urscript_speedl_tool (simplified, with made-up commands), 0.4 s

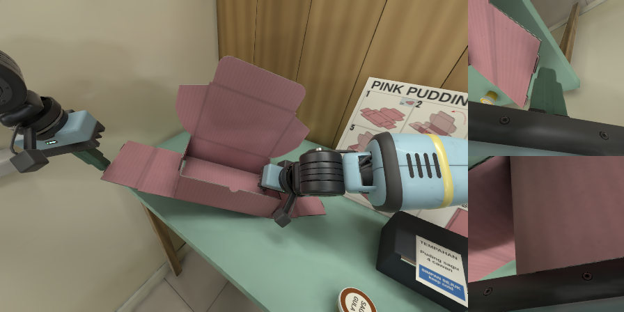R 86 386 366, -31 75 59, -93 -36 -2, 2. L -281 268 317, 15 94 31, -98 18 -7, 0. Base. Head 0 38. Camera 407, 0 61 79, 100 0 0

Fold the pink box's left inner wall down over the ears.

right: speedl(in_tool([0.000, 0.000, 0.000, 0.00, 0.00, 0.00]), a=5)
right: rq_move(255)
left: speedl(in_tool([0.005, 0.002, 0.018, -0.01, -0.01, 0.01]), a=5)
left: rq_move(255)
set_base([0.000, 0.000, 0.000])
set_head([0.00, 0.00])
